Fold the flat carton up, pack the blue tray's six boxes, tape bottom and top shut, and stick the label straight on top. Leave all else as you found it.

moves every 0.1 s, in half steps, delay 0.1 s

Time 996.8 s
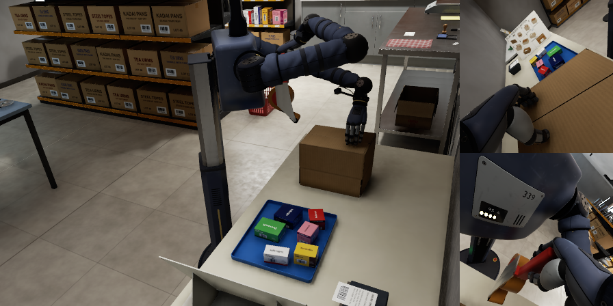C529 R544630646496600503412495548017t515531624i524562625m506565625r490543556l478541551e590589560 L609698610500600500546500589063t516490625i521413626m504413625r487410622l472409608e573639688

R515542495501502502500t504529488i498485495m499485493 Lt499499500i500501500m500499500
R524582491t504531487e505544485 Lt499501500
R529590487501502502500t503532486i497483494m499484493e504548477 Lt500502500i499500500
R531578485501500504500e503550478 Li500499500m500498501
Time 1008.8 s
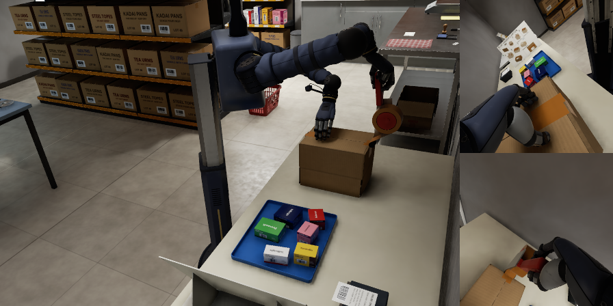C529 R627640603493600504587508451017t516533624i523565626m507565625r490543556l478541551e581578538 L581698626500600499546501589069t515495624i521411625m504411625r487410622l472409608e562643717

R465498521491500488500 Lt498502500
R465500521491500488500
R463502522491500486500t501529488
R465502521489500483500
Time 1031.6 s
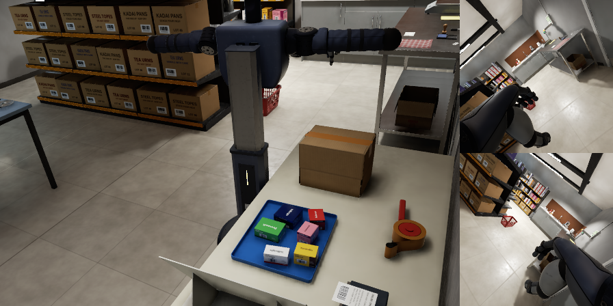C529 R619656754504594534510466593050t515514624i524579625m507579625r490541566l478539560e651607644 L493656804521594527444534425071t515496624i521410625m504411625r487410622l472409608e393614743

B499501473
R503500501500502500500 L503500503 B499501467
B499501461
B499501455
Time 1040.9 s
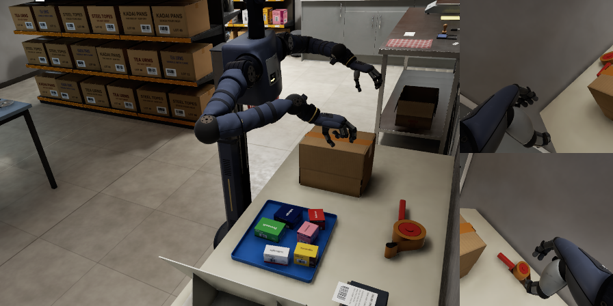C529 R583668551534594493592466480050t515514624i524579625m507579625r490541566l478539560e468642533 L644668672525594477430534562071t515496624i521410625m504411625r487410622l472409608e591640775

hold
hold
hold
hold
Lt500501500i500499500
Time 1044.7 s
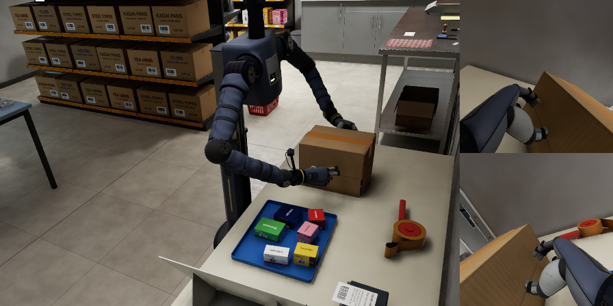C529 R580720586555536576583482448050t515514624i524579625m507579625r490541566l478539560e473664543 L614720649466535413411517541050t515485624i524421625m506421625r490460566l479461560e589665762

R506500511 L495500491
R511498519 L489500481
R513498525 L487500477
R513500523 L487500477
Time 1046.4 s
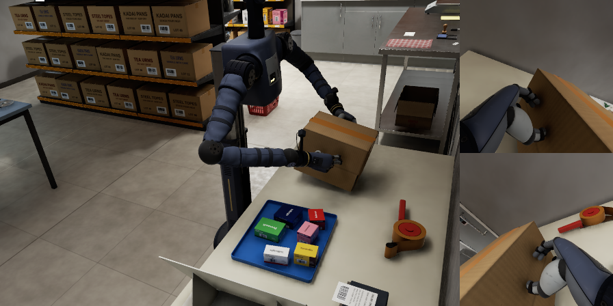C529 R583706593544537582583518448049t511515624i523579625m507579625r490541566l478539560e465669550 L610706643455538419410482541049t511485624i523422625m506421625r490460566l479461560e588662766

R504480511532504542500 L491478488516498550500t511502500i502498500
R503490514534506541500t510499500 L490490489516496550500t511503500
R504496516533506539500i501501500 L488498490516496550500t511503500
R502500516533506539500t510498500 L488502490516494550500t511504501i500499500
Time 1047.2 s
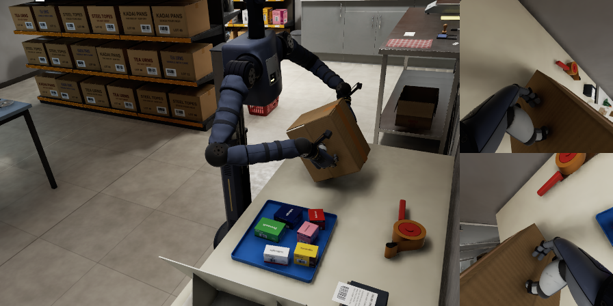C529 R582703593533518593553578466049t513515624i525580626m507579625r490541566l478539560e472671548 L609703644440518422443422526050t517485624i525420625m506421625r490460566l479461560e594660762

R502528516530516540500 L485528488519484546500t505503501
R502530518530516540500t508497501 L483530489519484546500t502503501
R502528518528518541500t505497501 L485528488519484546500t500502501
R502524518526518542500t503497501 L485524488521484546500t498502501
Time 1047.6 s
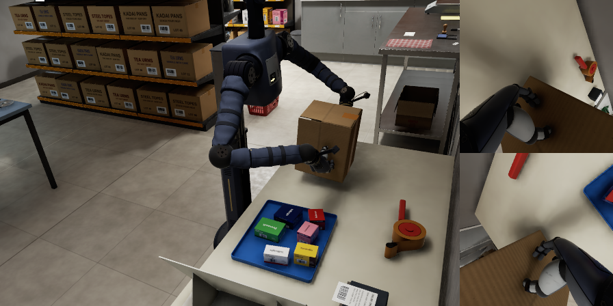C529 R581710594541505591521597485050t521514625i524580626m507579625r490541566l478539560e476674550 L609709644446505416476403509051t522487625i524420625m506421625r490460566l479461560e595664758

R502514516524516542500t499498500 L485514488522484543500t497502501
R504506516522516543500t498499500 L485506488526484542500t495502500
R503498514519518546500t498499500 L488498490528486541500t495497500i500502500m500502500r500500499
R503494514517516547500t498499501 L491492488530486540500t497492499i500504500m500504500r500500497l500500498
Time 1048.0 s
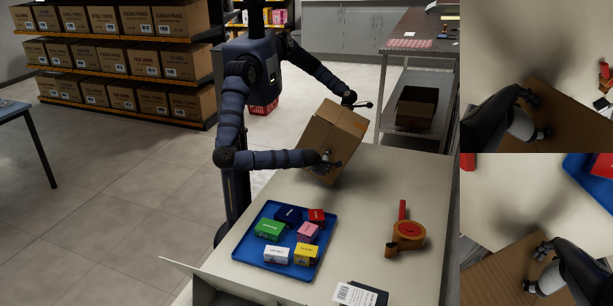C529 R581712594551502586490599503051t520513624i524580626m507579625r490541566l478539560e479675549 L608712644456503410508401493051t518487625i524421625m506420625r490460566l479461560e597665755

R505496513515514548500t497499501 L491496488533486537500t498490498i500505499m500505499
R507502512513514548500t496499500 L491502488534486536500t498504500i500498500m500498500r500500501l500500501
R508508510513512548500t496498500 L493510488533488539500t498509501
R508512510514510550500t496498500m499499501 L495516487533490539500t497512502
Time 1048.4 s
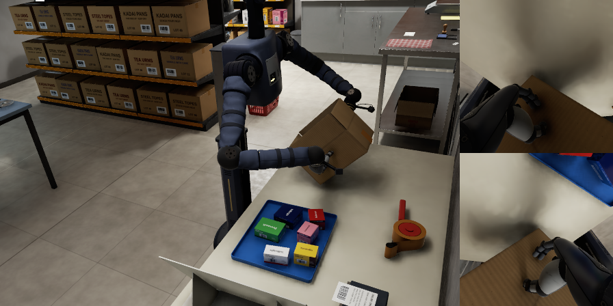C529 R581713594559512580458589518050t518514625i524580626m507580625r490541566l478539560e485675548 L609712644465512407538411475040t517478623i524423625m506423625r490460565l479461559e601665751

R510518511514510550500t496498500m499499501 L495518487534492536500t497511501
R510524511513510548500t495498500 L495522487535492538500t496511501
R510530511513506548500 L496530484535494538500
R510538511514504550500t494498500 L498538484535496538500
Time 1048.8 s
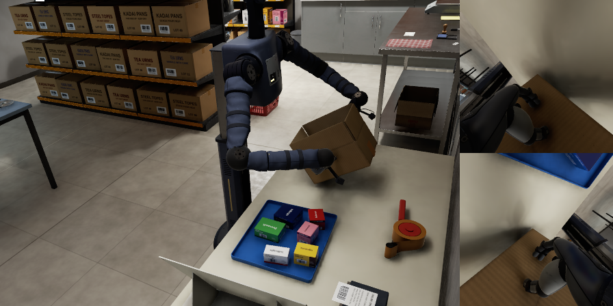C529 R582717593560522577435570530050t518515624i524580626m506579625r490541566l478539560e491676548 L609717644467522408561430461050t517486624i524421625m506421625r490460566l479461560e604666745

R512546510515502548500 L498546484533498537500t496505500
R512550509514500546500t493498500 L498550482530498536500
R512548509512498538500t492498500m501500500 L498546482524500532500t495503500m500498501
R510540511511498530500 L498540484520502525500
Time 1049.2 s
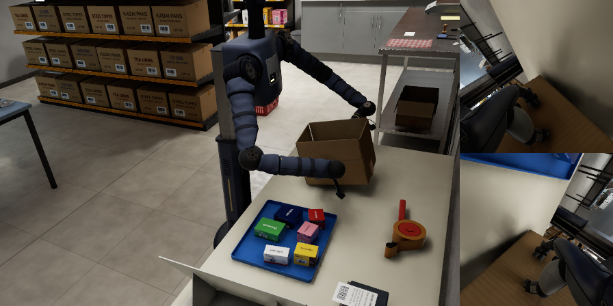C529 R583728592552535578416536540050t518514624i524580626m506579626r490541566l478539560e506680552 L610728643462534414579464451052t516489625i524421625m507422625r490460566l479461560e607672730

R509536514508498523500t491499500 L497536486516502520500t495502500
R509536514507496521500 L495536485512502517500t495502500
R507526512505496513500 L495526485509502512500t494501500m500498501
R507510514502496506500t495502500
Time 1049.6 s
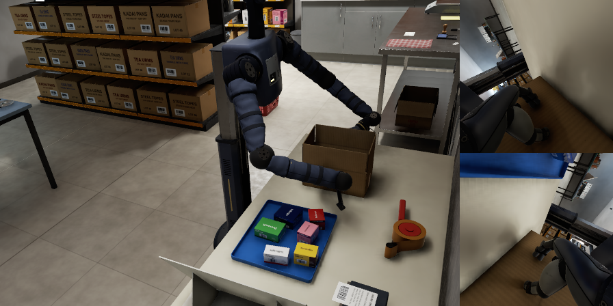C529 R584736592546537581411519542052t511512624i524580626m507579626r490541566l478539560e514681556 L611736643457537418584481448053t514488624i524421625m507420625r490460566l479461560e607674720

Rt499502500 Lt497501500m499500500
Rt502503500 Lt499500500m500501499
R505504515t503503500
R498494490499494498500t504503500 L509492507499506498500t500500501
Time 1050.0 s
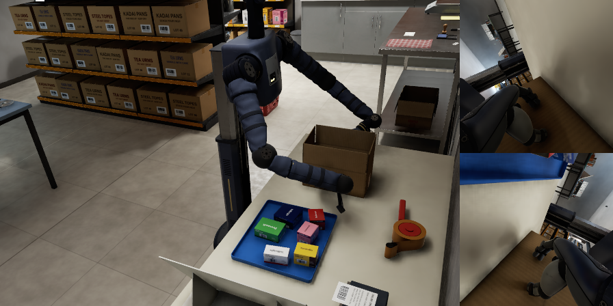C529 R584736592546537581411518543052t509512624i524580626m507579626r490541566l478539560e514681556 L612737643458537417584482449052t512487624i524421625m506421625r490460566l479461560e607674720

R487482454498494494500t505504500 L534480536496506495500t500500501
R483458440491492480500t504502500 L543458548485508482500t502499500e518466551
R486436461485490459500t502500501 L526436537471510468500t503498500
R489424483485488446500 L507422521463512458500
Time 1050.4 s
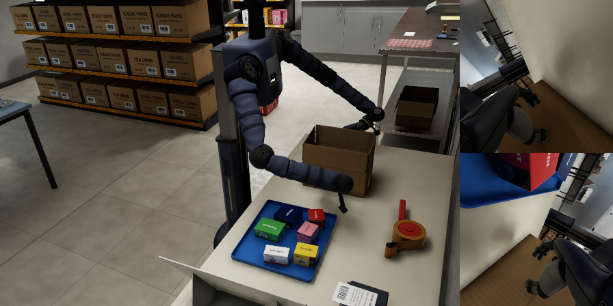C529 R582730583547535581412530538049t514515624i524580626m507579626r490541566l478539560e511679552 L618730649457534416579470447051t513487625i524421625m506421625r490460566l479461560e609671725

R491422493483488442500t501499500 L503420514460512455500t501499500
R495424493483488442500 L503424509460512455500
R497424491483488442500 L505426507460512455500
R497424491485486442500 L504426505460514455500
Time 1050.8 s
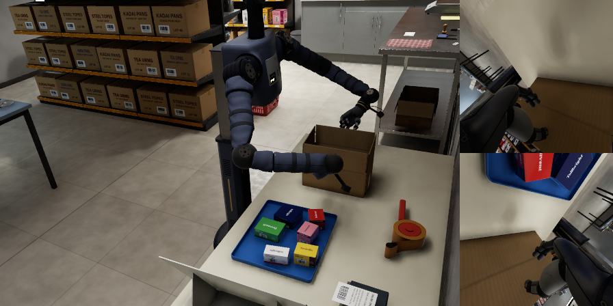C529 R581711581553522582435572522050t515514624i524580626m507579626r490541566l478539560e493671544 L619711652459522411554428457050t515486625i524421625m506421625r490460566l479461560e607661747

R495424493485486442500 L505424507460512455500
R496424495483488442500 L503424508459512457500
R498424494483488442500 L505424507459512457500
R499426492485488442500 L505424507458512456500
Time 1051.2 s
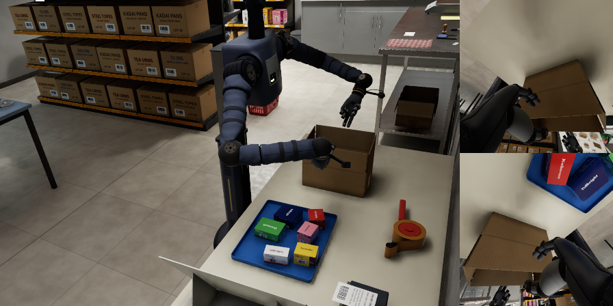C529 R580694580551510585471595507050t515514624i524580626m507579626r490541566l478539560e482665541 L620694653456509411523405479050t515486625i524421625m506421625r490460566l479461560e603654758

R499426492486488443500 L506424506460512455500
R498448494490492461500 L503448503472508470500
R499478498496496482500 L501478502487504488500
hold
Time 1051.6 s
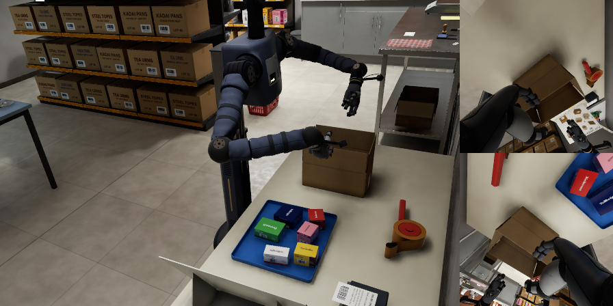C529 R579683579548502588499600498050t515514624i524580626m507579626r490541566l478539560e476662540 L620683654452502412499400498050t515486625i524421625m506421625r490460566l479461560e600650764

hold
hold
hold
R496500501
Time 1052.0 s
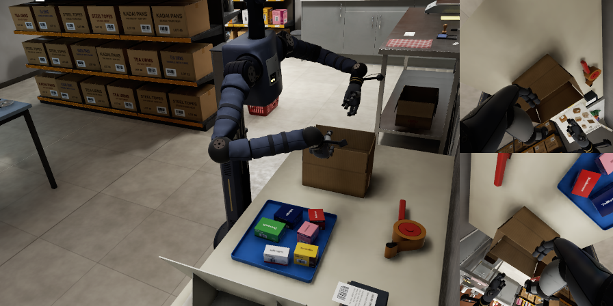C529 R580683579547502588499600498050t515514624i524580626m507579626r490541566l478539560e476662540 L620682654452502412499400499050t515486625i524421625m506421625r490460566l479461560e599650764

L498500501
hold
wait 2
Rt500499500i500502500m499501500
Rt500492501i499509501m499506500r500498507l501499502
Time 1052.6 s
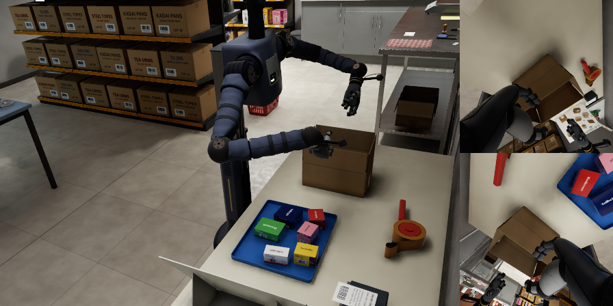C529 R579683579547502588499600498051t515514624i524580626m507579626r490541566l478539560e476662540 L620683654452502412499400499050t515486625i524421625m506421625r490460566l479461560e599649764

Rt500483501i498519501m499515501r499504530l502498518
Rt500478499i498519499m498522500r496534551l498515542
Rt500483498i498515497m498520499r494560544l493551543
Rr498557521l492561521
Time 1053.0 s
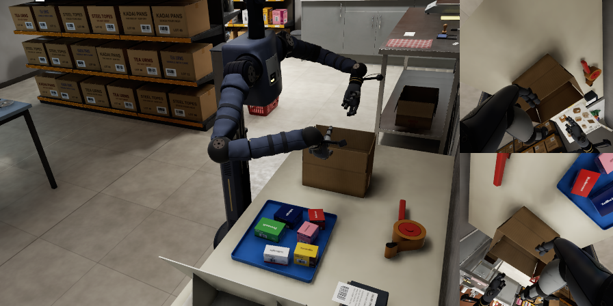C529 R579683579547502588499600498094t515492624i521600626m504602626r485572620l476557605e476662540 L620683654452502412499400499050t515486625i524421625m506421625r490460566l479461560e599649764

Rt500496499r502527503l495542500
Rr502513498l500519494
R497502499t500504501i500498501m500498500r501503498l501503499
R493512486491492499500t500512501i500490501m500490500r500493499l501496502 L506496506503508484500
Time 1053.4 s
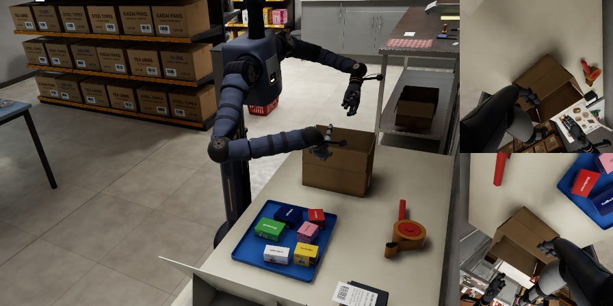C529 R579683579547502588499600498096t515489623i521605625m504606625r487604622l472600605e475662540 L620683654452502412499400499050t515486625i524421625m506421625r490460566l479461560e599649764

R485528465477480496500t500513501i500488501m500488500r500489500 L516488514506520464500
R481538454468472493500t500505500i500494500m500489500r500495500l500496502 L521482518508526452500
R480542452468470493500t500503500i500497500m500495500r500496500l500497501 L522482520509528450500
R480542452468470493500t500504500i500499500m500499500 L522484520508528450500
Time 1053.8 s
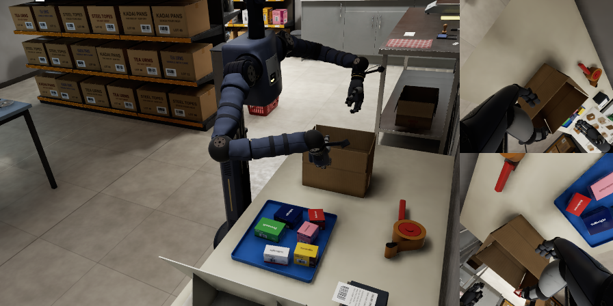C529 R575691571531518593506598479078t515500624i521594626m504592625r487594622l473594607e477660538 L624680658441523423468405496050t515486625i524421625m506421625r490460566l479461560e601646764

R479540452466470493500t500501500i500501500m500499500r500499500l500501500 L519484518508528450500
R477540455466470493500t500503500i500499500r500499500l500500501 L519482518509528450500
R479540454468470493500t500499500i500498500 L518482519509528450500
R480542456468470493500 L518482519508528450500
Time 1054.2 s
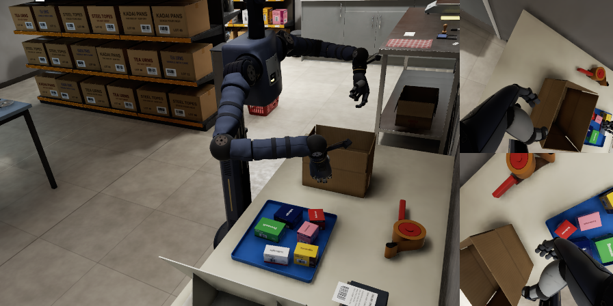C529 R570701560512540591519589458074t515503624i521592626m504592625r487592622l473593608e478658537 L628678663440551438435424501050t515486625i524421625m506421625r490460566l479461560e602642765

R480540456468472493500t500499500 L518484519508528452500
R480540456466472493500 L518484519508528450500
R478540457466470493500 L516484520508528450500
R478540457468470493500 L514484521508526450500
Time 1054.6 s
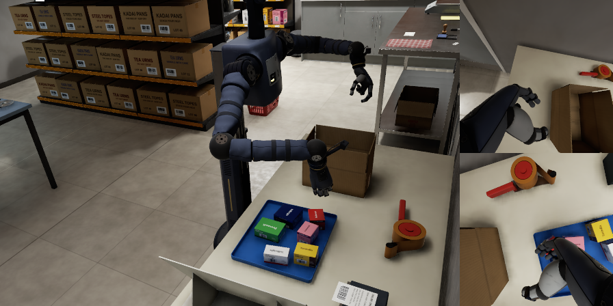C529 R565710550495561579534575444074t515502624i521591626m504592625r487592622l473592608e477656536 L632675668452575454413453514050t515486625i524421625m506421625r490460566l479461560e601637768

R478542457468472493500 L513484519508526450500
R478542457468472493500 L513486519508528450500
R477542459468470493500 L514486521508528450500
R477542459465470491500 L514486521509528450500
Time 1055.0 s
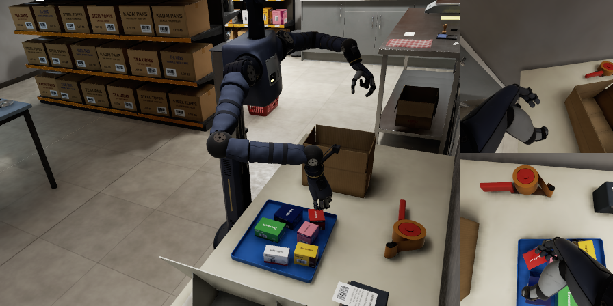C529 R559720540484579560552558437074t515502624i521591626m504592625r487592622l473592608e475654536 L636673673475591467406486531050t515486625i524421625m506421625r490460566l479461560e597631773

R477542459465470491500 L514486521509528450500
R475542460468472493500 L512488521508528450500
R477542459468472493500 L512490521508528450500
R477542459468470493500 L512490521508528452500
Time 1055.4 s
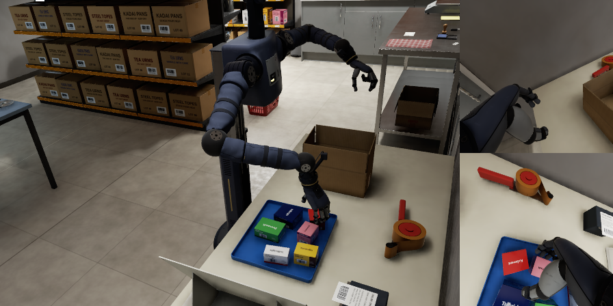C529 R554730530479592534569539438074t515502624i521591626m504592625r487592622l473592608e471652536 L641670678505597476415517550050t515486625i524421625m506421625r490460566l479461560e590622778

R475542460468470493500 L514490522506526453500
R481530471476480494500 L510494516505520466500
R491514488
hold
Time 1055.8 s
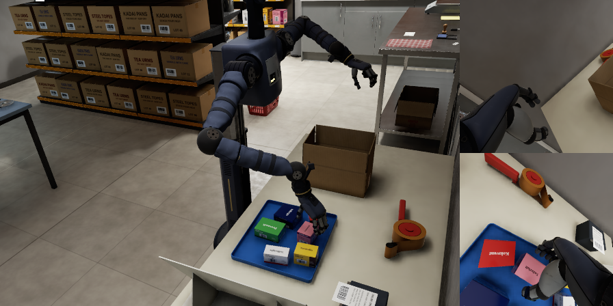C529 R551736523479597515579526444074t515502624i521591626m504592625r487592622l473592608e468651537 L643668681525594478430534563050t515486625i524421625m506421625r490460566l479461560e586614781

R501500502500500500500 L503500501500498500500
R501500502
hold
hold
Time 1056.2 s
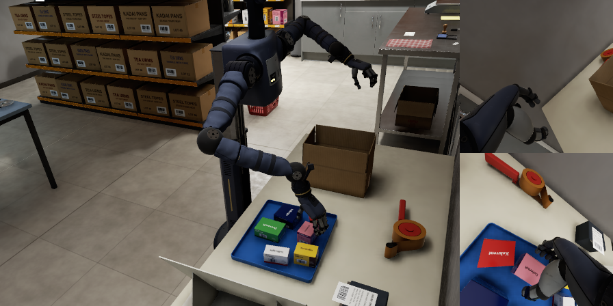C529 R551736523479597515579526444074t515502624i521591626m504592625r487592622l473592608e468651537 L643668681525594478429534562050t515486625i524421625m506421625r490460566l479461560e586614781

R500516500
R500538500
R501550502
R501550502
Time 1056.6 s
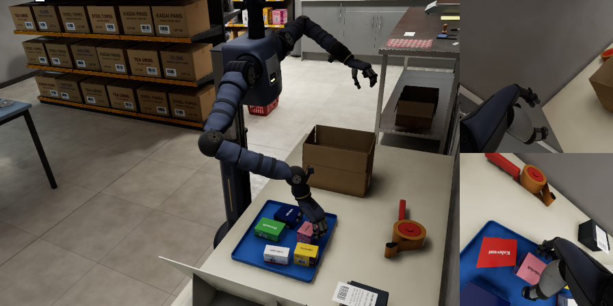C529 R551743523479597515579526444074t515502624i521591626m504592625r487592622l473592608e469656539 L643668681525594478429534562050t515486625i524421625m506421625r490460566l479461560e586614781

R501536502
hold
R500502500498500501500
hold
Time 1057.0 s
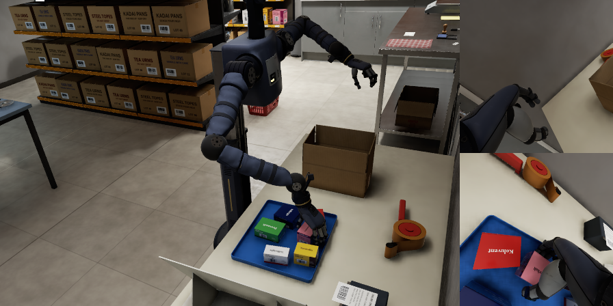C529 R551748523479597515579526444074t515502624i521591626m504592625r487592622l473592608e470659540 L643668681525594478429534562050t515486625i524421625m506421625r490460566l479461560e586614781

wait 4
R500498500
hold
hold
Rt500501500m500498500r500499500l500498501
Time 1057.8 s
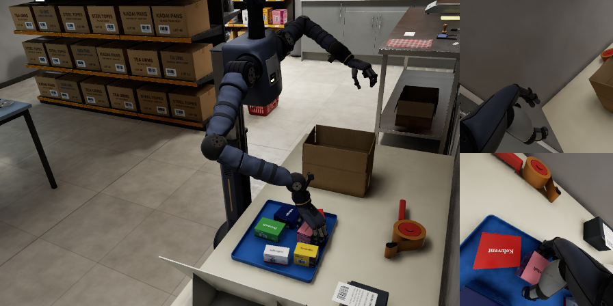C529 R551748524479597515579526444074t515502624i521591626m504592625r487592622l473592608e470659540 L643668681525594478429534562050t515486625i524421625m506421625r490460566l479461560e586614781

Rt500505500i500496500m500495500r500495500l500495501
Rm500495500l500495501
Rt500505500i500496500m500495500r500495500l500496500
Rt500504500i500496500m500495500r500495500l500496500
Rt500504500i500496500m500495500r500495500l500496500
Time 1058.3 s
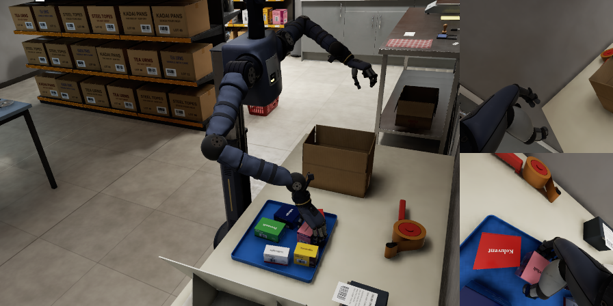C529 R551748523479597515579526444063t515508624i521587626m504585625r487586622l473585609e470659540 L643668681525594478429534562050t515486625i524421625m506421625r490460566l479461560e586614781

Rt500504500i500496500m500495500r500495500l500496500
Rt500504500i500496500m500495500r500495500l500496500
Rt500499500i500495500m500499500r500495500l500496500
Ri500496500r500495500l500496500
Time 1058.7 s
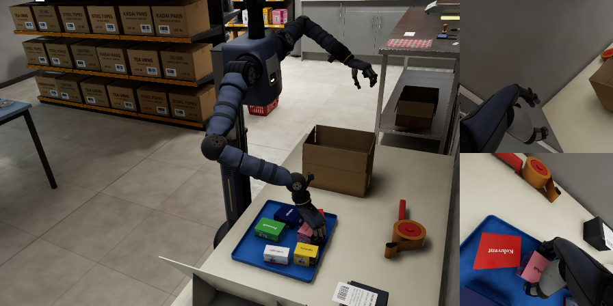C529 R551748523479597515579526444056t515510624i520582626m504581625r487580622l473579609e470659540 L643668681525594478429534562050t515486625i524421625m506421625r490460566l479461560e586614781

Rt500501500i501500500r500499500l500499500
Rt500514499i500496499m500497499r500499500
Rt501524497i500490499m500494499r500497499
Rt501529495i500486498m500492499r501495499
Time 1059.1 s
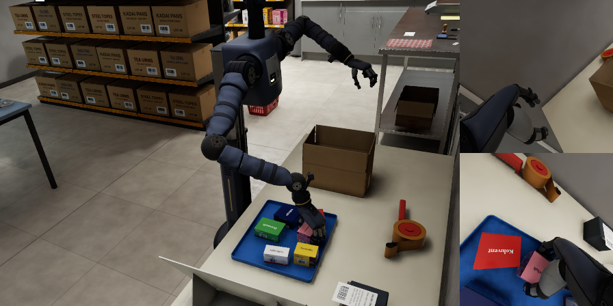C529 R551748524479597515579526444053t516512624i521580625m504580625r487578622l473577609e470659540 L643668681525594478429534562050t515486625i524421625m506421625r490460566l479461560e586614781

Rt501526496i500485498
Rt501527495i500483497m500490498l500497500
Rr500495499
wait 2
R500458500
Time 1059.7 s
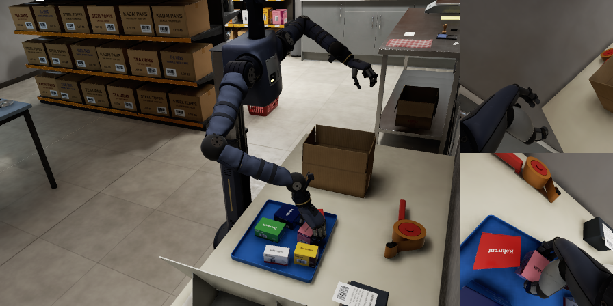C529 R551748523479597515579526444051t516513624i521579625m504579625r487577621l473575609e470659540 L643668681525594478429534562050t515486625i524421625m506421625r490460566l479461560e586614781

R500414500
R503386501
R505378507
R506372511
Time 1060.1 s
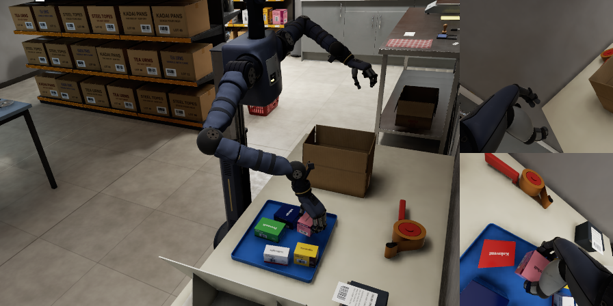C529 R551729524479597514579526444051t516513624i521579625m504579625r487577621l473575609e466645535 L643668681525594478429534562050t515486625i524421625m506421625r490460566l479461560e586614781

R507372514502498499500
R513376525t499527495
R519382542501498502500
R531402568501496502500 L500500500
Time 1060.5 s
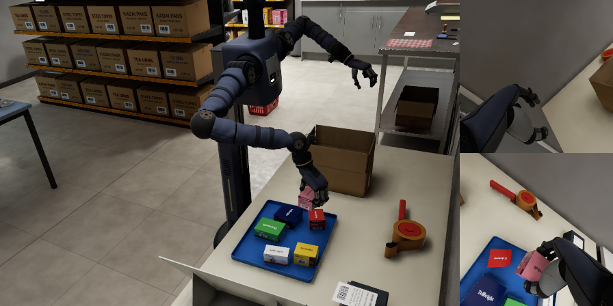C529 R553703528479597514579525445051t516513624i521579625m504579625r487577621l473575609e465630532 L643668681525594478429534562050t515486625i524421625m506421625r490460566l479461560e586614781

R541428589e535556496
R548458604502496499500
R555480610500496500500
R565494610501496502500
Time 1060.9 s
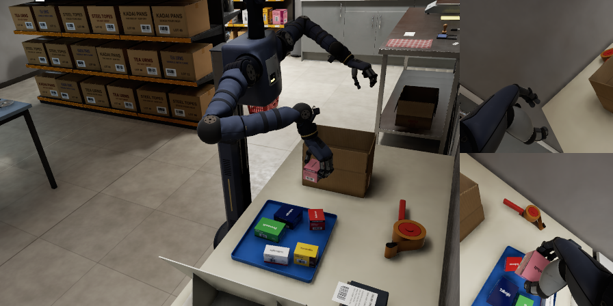C529 R562689548479597514581526447051t516513624i521579625m504579625r487577621l473575609e477647532 L643668681525594478429534562050t515486625i524421625m506421625r490460566l479461560e586614781

R575498607500496500500
R572500612500496500500
R563500620500496500500e630550536
R549498625502496499500e621510524
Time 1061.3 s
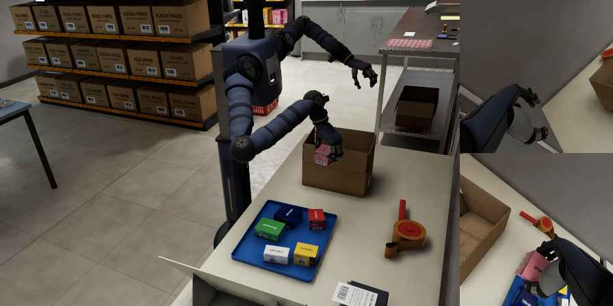C529 R577689572478597513582526449051t516513624i521579625m504579625r487577621l473575609e506665539 L643669681525594478429534562050t515486625i524421625m506421625r490460566l479461560e586614781

R539498626502496499500e619482517
R534500624500496500500e622466520
R535500621500496500500e624456530
R541498619503494501500e623448540
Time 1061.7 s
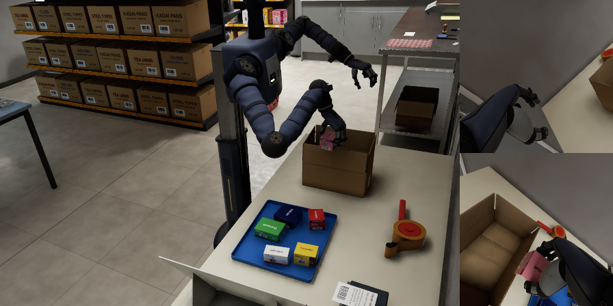C529 R585689599478597512584525451051t516513624i521579625m504579625r487577621l473575609e532658544 L643668681525594478429534562050t515486625i524421625m506421625r490460566l479461560e586614781

R544500610503494501500e615442548
R528500566e568460530
R510498522
hold
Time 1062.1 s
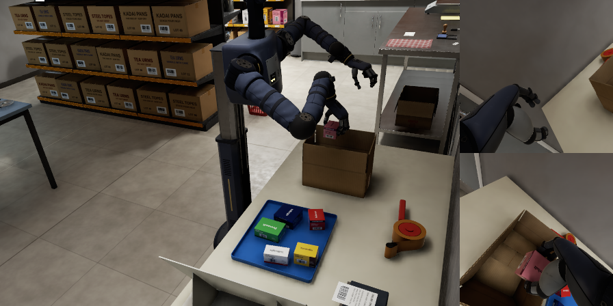C529 R592689618477596512585526454051t516513624i521579625m504579625r487577621l473575609e548650551 L644669681525594478429534562050t515486625i524421625m506421625r490460566l479461560e586614781

hold
hold
hold
hold
